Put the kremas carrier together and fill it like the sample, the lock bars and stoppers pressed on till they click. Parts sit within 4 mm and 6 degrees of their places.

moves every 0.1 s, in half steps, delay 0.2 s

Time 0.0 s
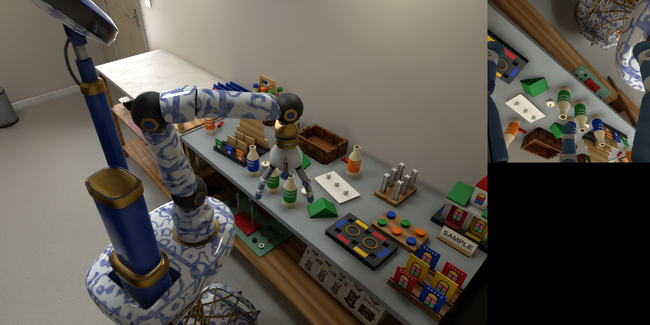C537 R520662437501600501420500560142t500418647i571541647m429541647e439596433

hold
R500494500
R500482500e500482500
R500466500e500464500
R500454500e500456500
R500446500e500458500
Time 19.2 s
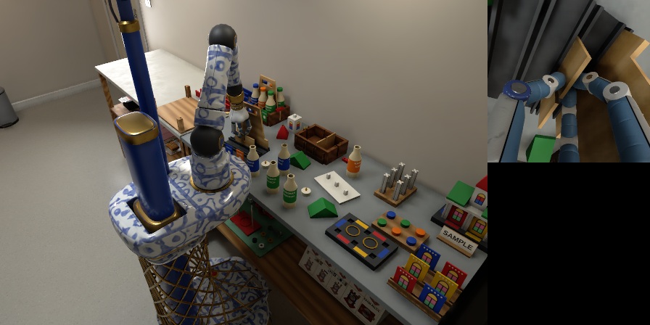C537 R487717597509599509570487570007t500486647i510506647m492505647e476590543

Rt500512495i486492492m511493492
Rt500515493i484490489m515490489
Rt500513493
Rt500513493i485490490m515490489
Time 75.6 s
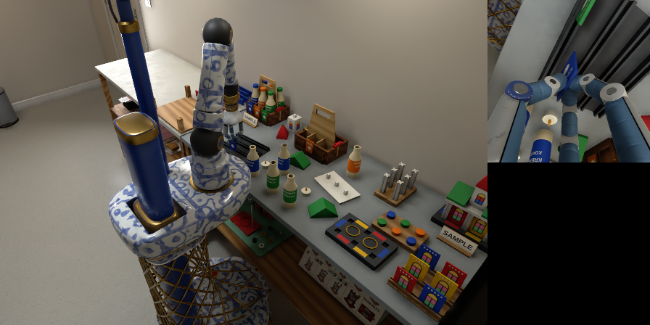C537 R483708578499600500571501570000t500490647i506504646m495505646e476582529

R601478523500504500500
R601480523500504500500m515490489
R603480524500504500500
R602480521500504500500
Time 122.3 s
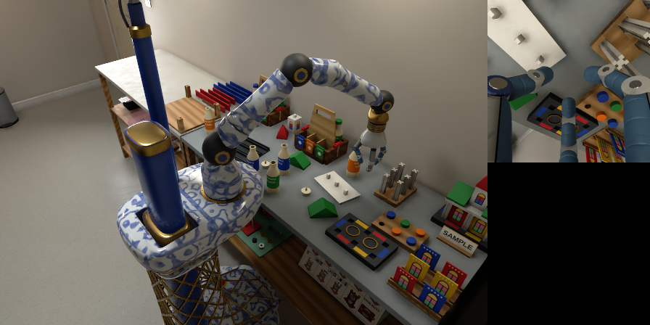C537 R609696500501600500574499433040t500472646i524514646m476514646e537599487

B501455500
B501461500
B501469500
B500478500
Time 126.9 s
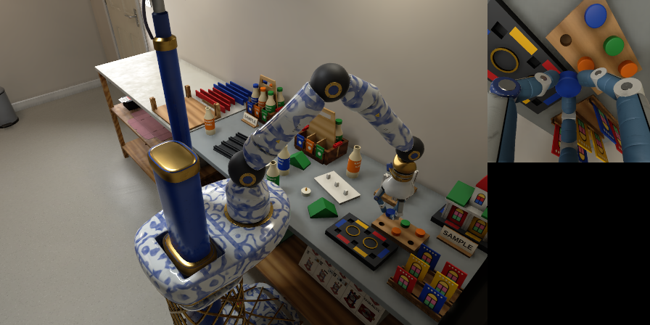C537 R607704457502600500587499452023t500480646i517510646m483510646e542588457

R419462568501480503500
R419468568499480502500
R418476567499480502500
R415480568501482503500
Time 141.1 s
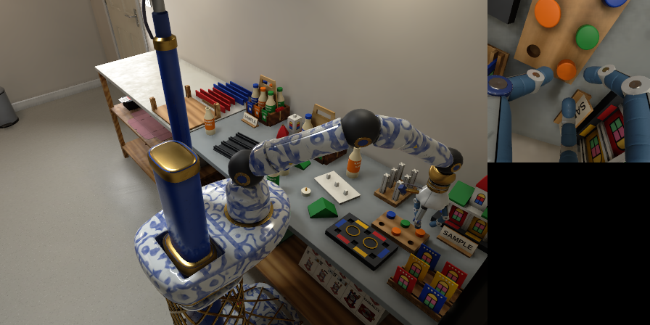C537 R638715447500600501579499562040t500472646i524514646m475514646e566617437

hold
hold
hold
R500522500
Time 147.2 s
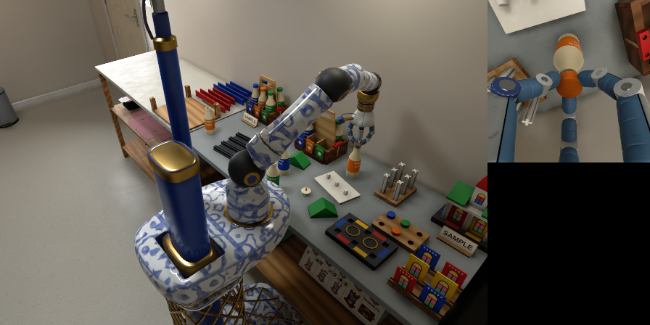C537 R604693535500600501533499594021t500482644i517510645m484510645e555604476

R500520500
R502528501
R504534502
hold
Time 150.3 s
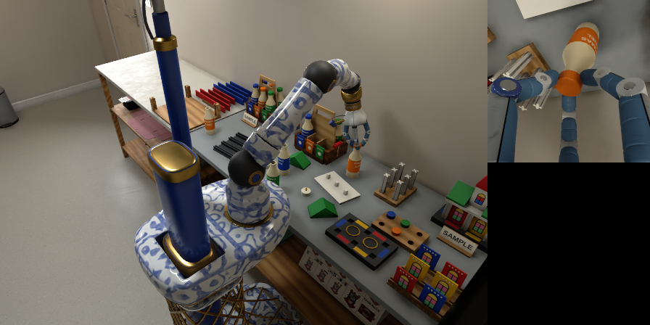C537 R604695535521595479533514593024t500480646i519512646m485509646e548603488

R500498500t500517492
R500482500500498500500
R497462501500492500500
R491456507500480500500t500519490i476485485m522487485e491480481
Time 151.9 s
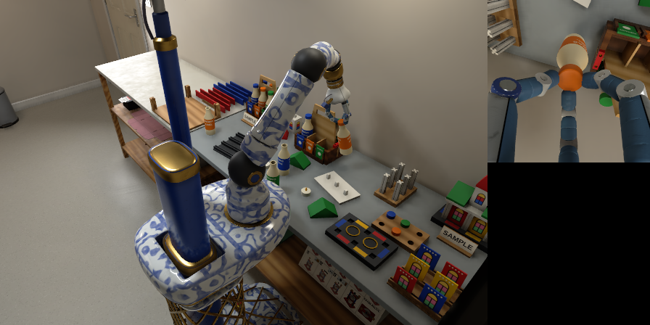C537 R587673551528596498463513592019t500480646i517514645m490506643e538591481

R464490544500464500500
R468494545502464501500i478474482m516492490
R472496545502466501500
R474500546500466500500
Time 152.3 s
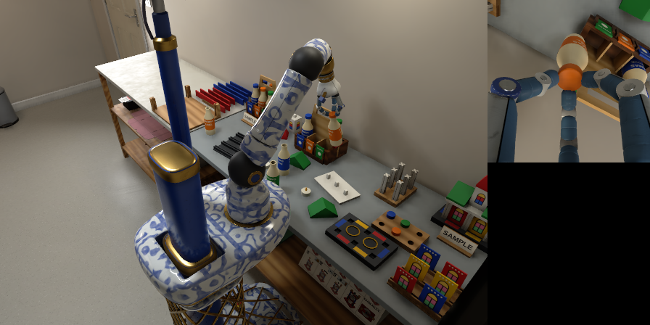C537 R579670561528596505439513578019t500480646i518513646m491506643e537591483

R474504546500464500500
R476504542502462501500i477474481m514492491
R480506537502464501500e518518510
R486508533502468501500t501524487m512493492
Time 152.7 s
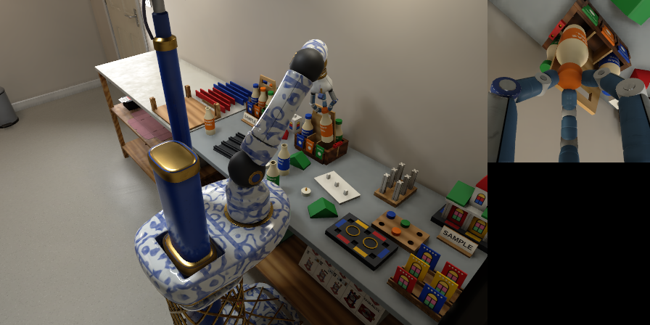C537 R573671572525596513418513556019t500479646i519512646m492506643e539594487

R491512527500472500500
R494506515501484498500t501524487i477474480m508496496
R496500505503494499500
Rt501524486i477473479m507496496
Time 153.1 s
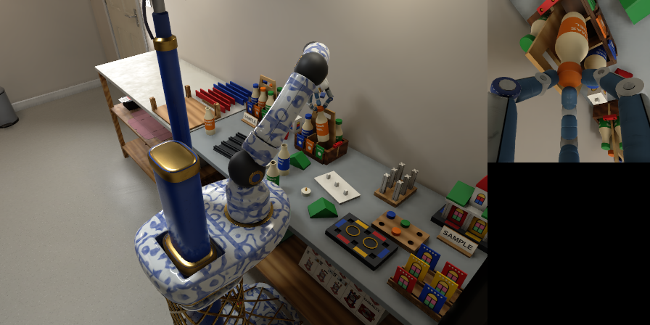C537 R571673578521596517409513540018t500479646i519512646m494504642e542598489

hold
R503498499t501525486m505497497
R504498502506500511500
R507498505512500522500t501525486i477473479m504498498
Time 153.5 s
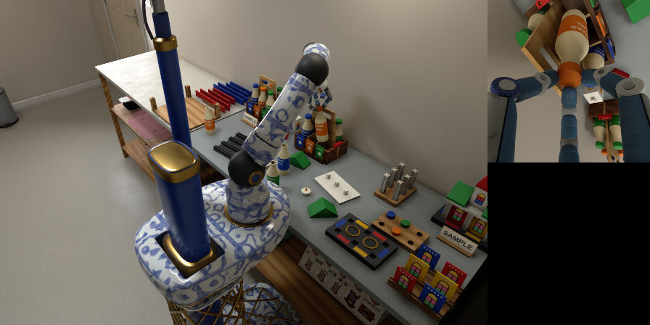C537 R571673578521596519409513539017t500479646i519512646m494504642e542598489

R510498506514500523500
R508500506511500520500t501525486m503498498
R503500503508500512500t501525486i476473479m502498499
R502500501t501525486
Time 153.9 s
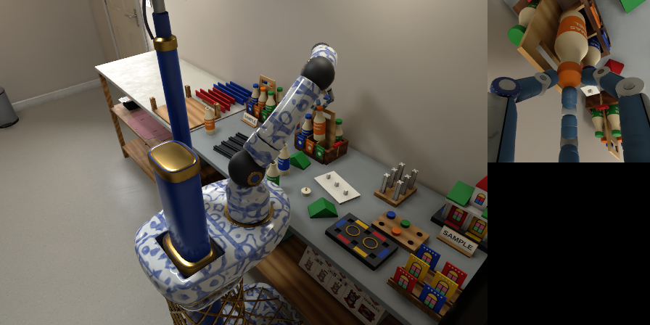C537 R572673580506596527408494539017t500479646i519511646m494504642e548601486

Rt502525486m501498500
Rt502525486
Rt502525486m500498500
R500500500497500501500t502525485i476474478
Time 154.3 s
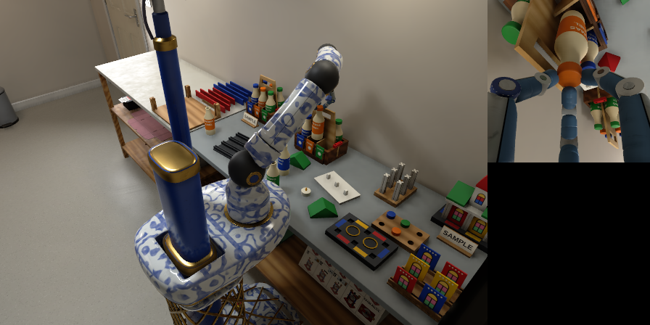C537 R572673580504596529408492539017t500479646i519511646m494504642e549602485

R499504502497500503500t502525485m499499500
R501508503t502525485
R500508500t502525486m499499501
R500506500t502525486
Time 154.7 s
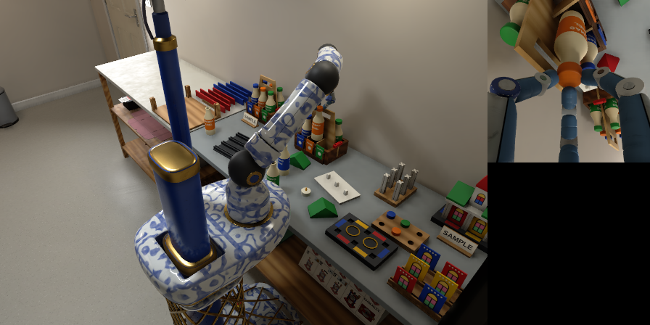C537 R572674580503596527408491539018t500479646i519512646m494504642e550603486

R500506500t502525486
R500508500t502525486
R501508498t502525486i475474478
R501508498t502525486
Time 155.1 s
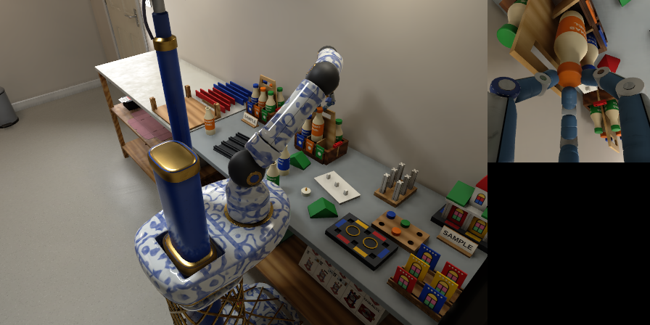C537 R572676580503596527408491539018t500479646i519511646m494504642e550604486

R501506498499500502500t502525486
R498504499t502525486m499498501
Rt502525486
Rt502525486
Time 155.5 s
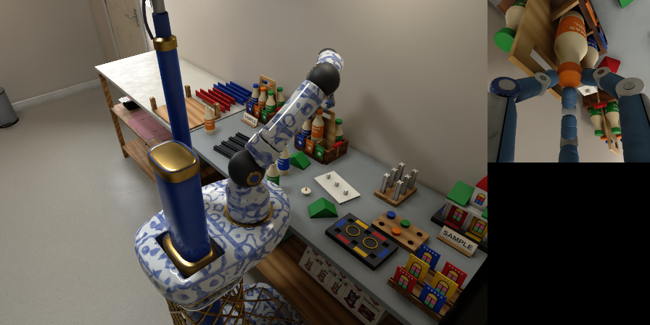C537 R572678580502596527408491539018t500479646i519512646m494504642e550604487

Rt502525486
R501500498t502525486
R501518498t502525486
R500538500t502525486
R500546500t502525486
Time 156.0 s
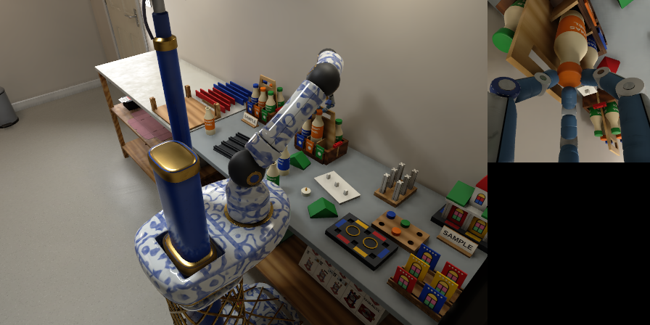C537 R572679580502596527408491539017t500479646i519512646m494504643e551605487

R498544499t501521489i477479482
R499534497t501508497i491491495m500499500
R500524500t500499500i501500500m499500500
R500512500t500499500m499501500
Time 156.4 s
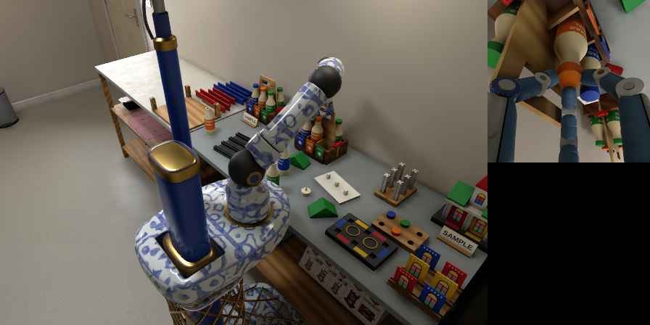C537 R572689580502596527408491539018t500479646i519512646m493504643e553608488

Rt500498500i502500500m498501501
Rt500498500i503500500m497502501
Rt500497500i504500500m496503502
Rm496503502
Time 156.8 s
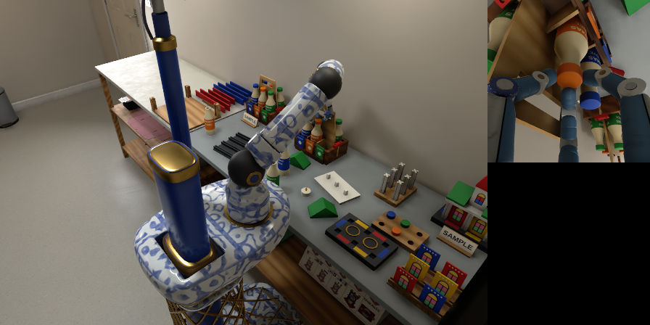C537 R572690580502596527408491539022t500476647i520514646m493504642e553608488

Rt500498499m496503502
Rt500498499i499500500m496504503
R500498500m496504503
R500490500t500499500m496504504
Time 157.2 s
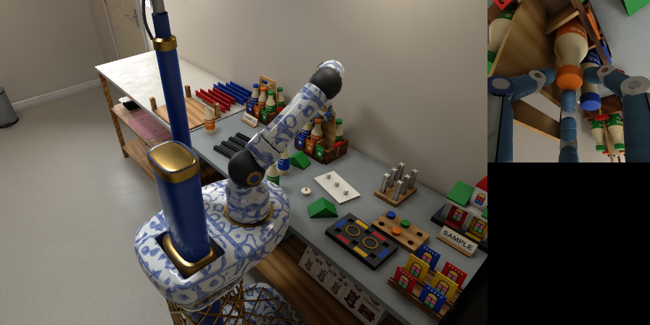C537 R572690580502596527408491539027t500474646i523514646m491505641e553608488

hold
R500494500m500499500
Rt500501501m502498499
hold
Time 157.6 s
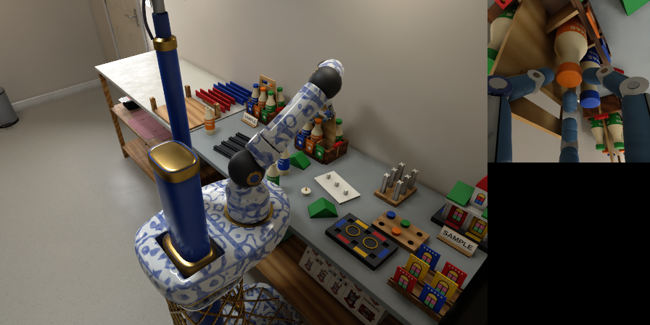C537 R572689580502596527409491539030t500473646i522514646m487509645e552607488

Rm502499499
Rm501499499
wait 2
R499474493t500500499
R501448483
R507438464498502499500t500501500m493504502e492470466
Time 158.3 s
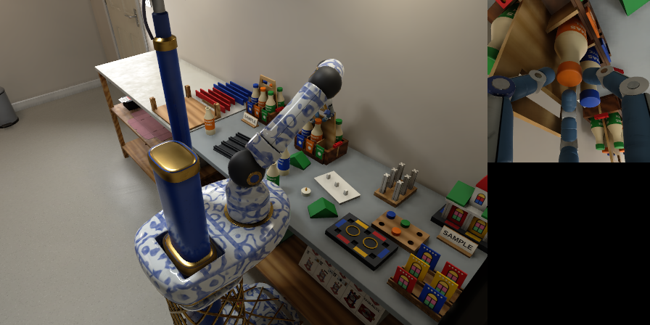C537 R572687580502596527408491539027t500474646i522514646m489507643e552606487

R515448448496506500500t500498501i502501500m489506503e494470456
R530476428493510501500m489506503
R541506413493512501500m492504502
R547522405493512501500
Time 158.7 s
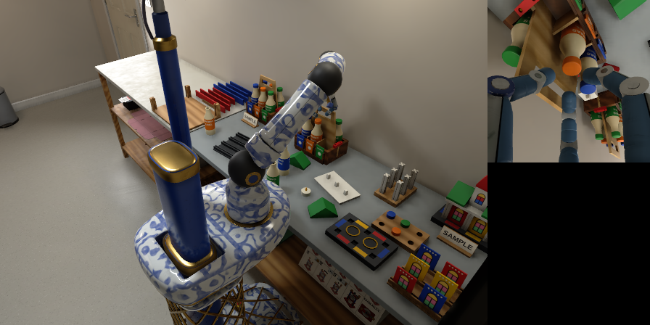C537 R575677568503597524410492543035t500473647i523514646m481512645e550600478

R549524404493510501500i501500500m497502501
R548524405493510501500
R548524407495510502500
R546524406495510502500
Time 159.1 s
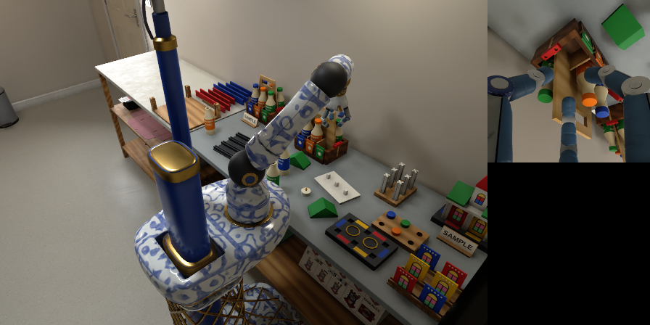C537 R586682547504598520414494551040t500472647i524514646m476514647e551596465

R547524405493510501500e506500450
R546522406493510501500e507504453
R548524407493510501500
R548524407493510501500
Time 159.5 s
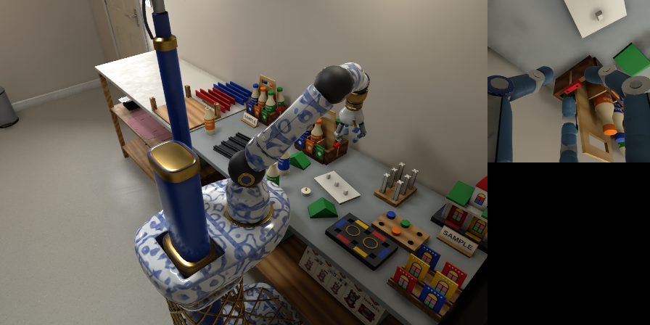C537 R595687529505599516418495557040t500472647i525514647m476514647e552596454

R548524407495510502500
R546526406495510502500
R546526406493510501500
R548528407493512501500
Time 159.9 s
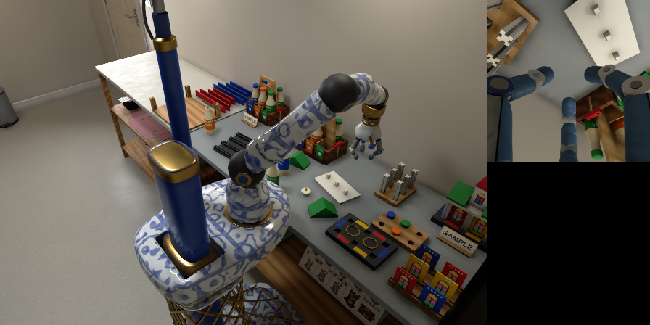C537 R605692508504599512423496563040t500472647i525514647m476514647e553598445

R548530407493512501500
R547534409495510502500
R546538411495510502500e519530465
R546540411493510501500e520534467
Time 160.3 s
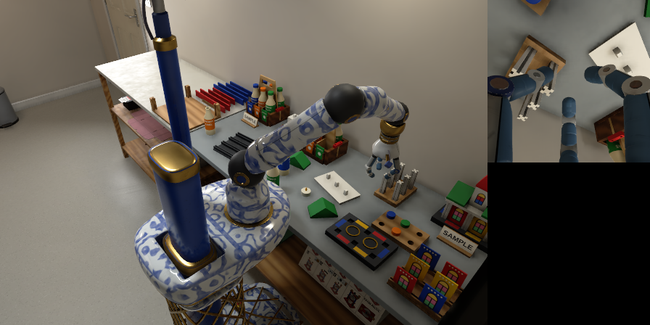C537 R615699487503600507428497570040t500472647i525514647m476514647e556602438

R545540413493510501500e521536472
R540540421495510502500
R536540430496510500500
R526538448496508500500
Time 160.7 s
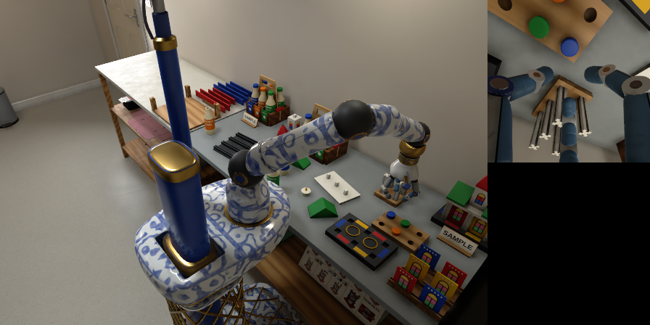C537 R625707468501600503434498575040t500472647i525514647m476514647e561610432

R515532469
R505520487498502499500
R502506496
hold
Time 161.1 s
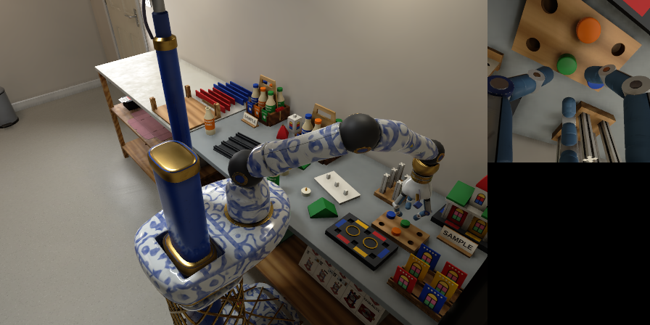C537 R630715458500600501438499578040t500472647i525514647m476514647e563615430

hold
R499522502498500499500
R499546502t500503500i498499500m503498500
R500550500t500505500i496497500m505497500
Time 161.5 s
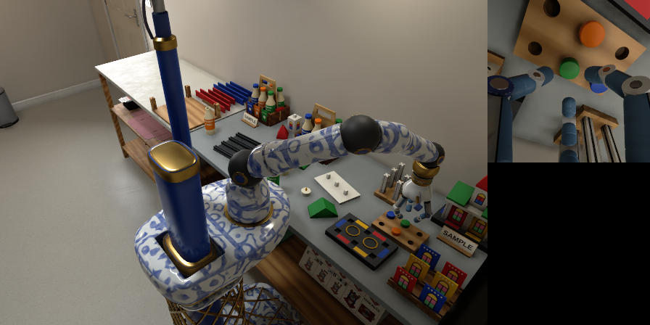C537 R630717458501600500438500578040t500472647i525514647m476514647e564616430

R500538500t500505500
R498520499t500505500i496497500m505497500
R500506500t500505500i496498500m505497500
Rt500505500i496498500m505497500
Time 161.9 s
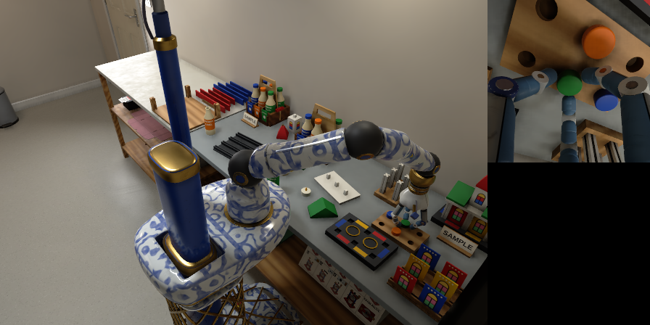C537 R630725458501600500438500578030t500478647i521512647m480512647e566620431

Rt500503500i498499500m505497500
Rt500505498i493496497m506496497
Rt500510495i487492493m513492493
Rt500515492i481489489m518489489
Rt500514493i482490490m517490490
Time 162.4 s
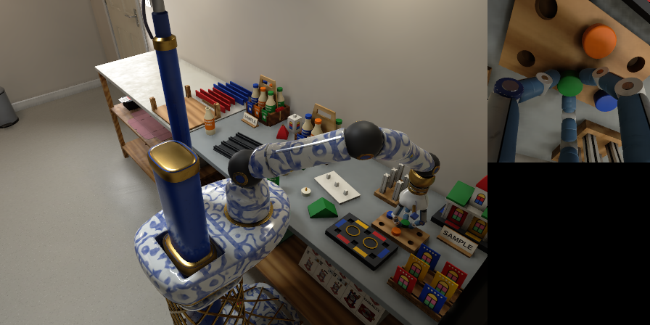C537 R630726458501600500438500578023t500481647i518510646m483510646e566620431

R498496499
R497474501t500513494
R493448506500496500500
R468436515500484500500
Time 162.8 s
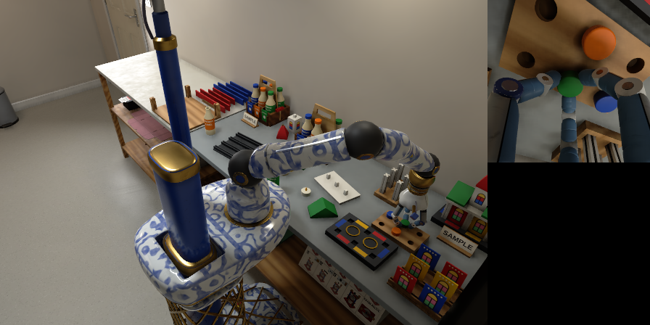C537 R629722458501600500437501578023t500482646i518511646m484510646e566619431

R442432525500474500500
R424436531500472500500e449436492
R417442537501472503500
R413446537501472503500
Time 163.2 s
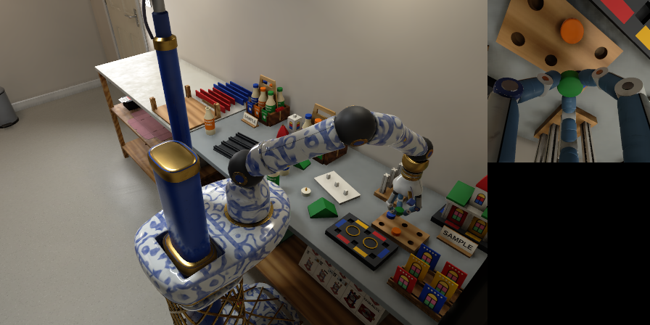C537 R616708464502600500424502565023t500482646i518511646m484510646e557606430

R413448537501474503500
R412452539501474503500
R409456542501474503500
R407464546501474503500
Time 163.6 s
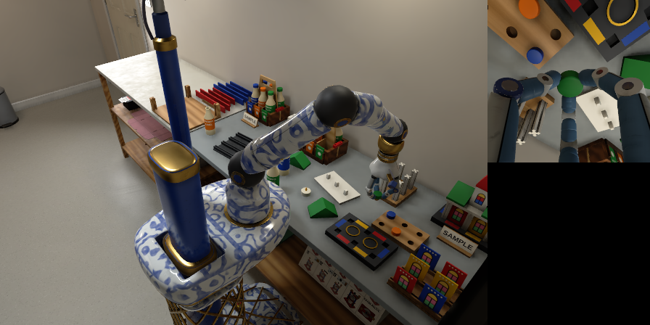C537 R600698471502600500414501551023t500482646i518511646m484510646e544593431

R407470546501474503500
R406478547501474503500e447466517
R404482549501476503500e450470520
R405486551501476503500e451472523
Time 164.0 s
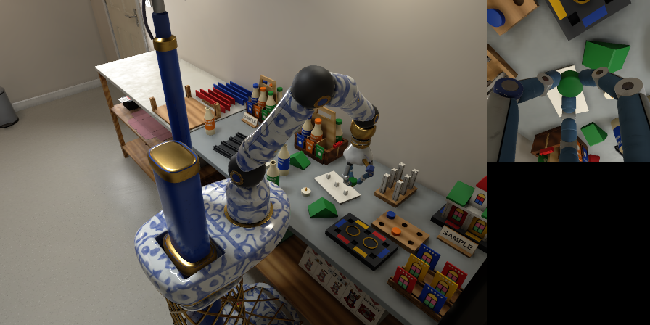C537 R579692481502600500406501533023t500482646i518511646m484510646e531583436

R405490551501474503500e454476526
R404492553501474503500e455480524
R404492553501476503500e458484522
R407492552502476501500e466488518
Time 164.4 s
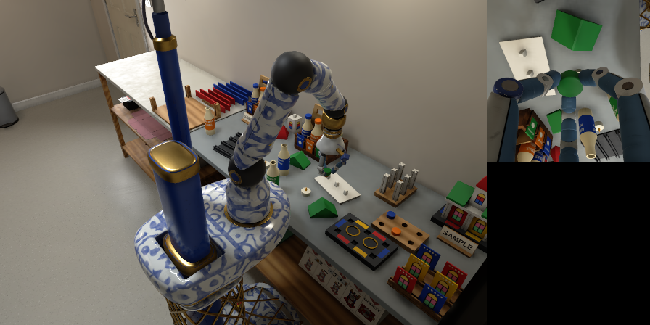C537 R559690493501600500401501515023t500482646i518511646m484510646e519577442

R407494552502474501500e475490513
R404494553501474503500i483489491m517492491e486496512
R405494551501474503500e490498513
R413494548501474503500e493496517
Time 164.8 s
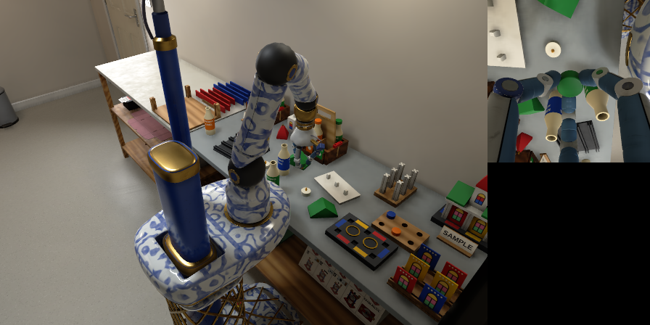C537 R538689504502600500400502496023t500482646i518510646m484510646e513575446

R421494543503476503500e491496520
R438500535503480503500e489496521
R455502524501486503500
R475502513501492503500
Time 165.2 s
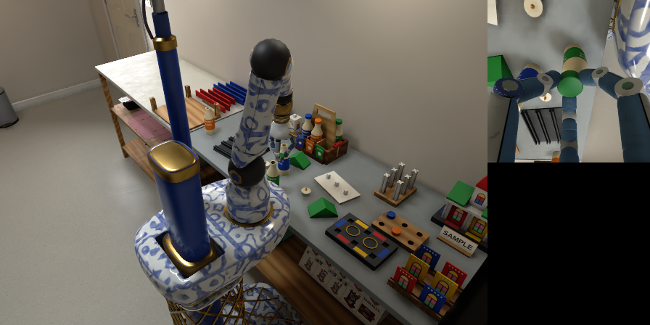C537 R522689513501600500402501479023t500482646i519510646m484510646e509574451

hold
hold
hold
Rt500517492i478487487m521488487
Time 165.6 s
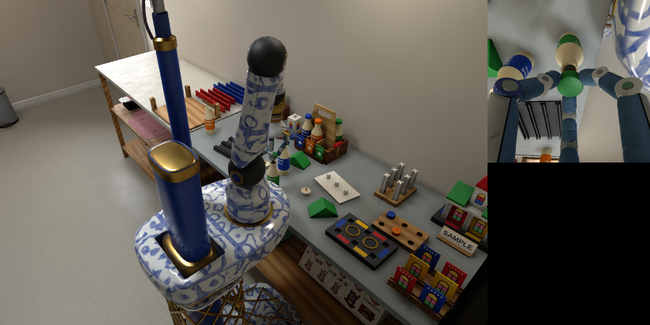C537 R518689515500600501403500475023t500482646i519510646m484510646e509574453

R500502500t500528482i465480472m534480472
R502506501t500536473i457475458m542476458
R502510501
R500510500i457475458
R498510499t500534475m541475458
